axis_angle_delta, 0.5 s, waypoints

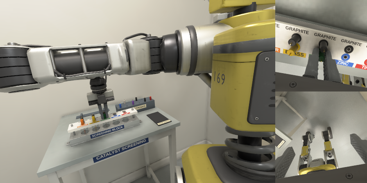R 384 -126 369, 0 0 -100, 0 -100 0, 110. L 174 468 94, 0 0 -100, 53 -85 0, 11. Base. Camera -318 195 346, 94 19 -27, 17 -98 -11

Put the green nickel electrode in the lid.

right position: 0.0 0.0 0.0
left position: 0.0 0.0 -0.1; rotation: -0.94 0.10 0.34 0.1; gripper: 2.8
base: 0.0 0.0 0.0
